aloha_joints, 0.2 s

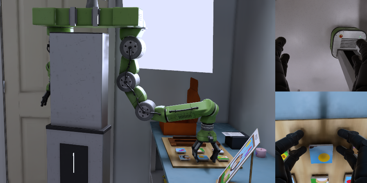R joints 89 -7 28 81 134 129 -61, 85 -578 36, 0 1 -100, -27 96 1, 62, tips 18 -39 147, 18 39 147, -18 39 147, -18 -39 147. L joints 36 -40 88 65 61 -149 115, 354 393 188, 0 0 -100, 0 -100 0, 126, tips 18 74 147, 18 -74 147, -18 -74 147, -18 74 147. Torso joints 782. Base. Camera -1335 -558 560, 96 22 -14, 23 -97 3
[0.620, -0.694, 1.531, 1.135, 1.059, -2.595, 2.010, 1.00, 0.018, 0.074, 0.147, 0.018, -0.074, 0.147, -0.018, -0.074, 0.147, -0.018, 0.074, 0.147, 1.561, -0.120, 0.497, 1.407, 2.338, 2.246, -1.067, 0.49, 0.018, -0.039, 0.147, 0.018, 0.039, 0.147, -0.018, 0.039, 0.147, -0.018, -0.039, 0.147, 0.782, 0.000, 0.000, 0.000]

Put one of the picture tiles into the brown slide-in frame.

[0.620, -0.694, 1.531, 1.135, 1.059, -2.595, 2.009, 1.00, 0.018, 0.074, 0.147, 0.018, -0.074, 0.147, -0.018, -0.074, 0.147, -0.018, 0.074, 0.147, 1.563, -0.113, 0.482, 1.401, 2.352, 2.222, -1.054, 0.50, 0.018, -0.039, 0.147, 0.018, 0.039, 0.147, -0.018, 0.039, 0.147, -0.018, -0.039, 0.147, 0.782, 0.000, 0.000, 0.000]
